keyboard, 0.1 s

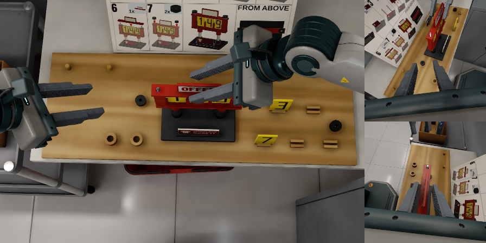R 8 822 272, -64 77 2, 4 0 100, 36. L -194 810 242, 57 77 30, 47 0 -88, 41. Base. Camera 1040, -3 97 24, 100 3 0

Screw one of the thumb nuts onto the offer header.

R> d2 r9 s2 z4 L> d8 f19 w7 k1 e2 j1
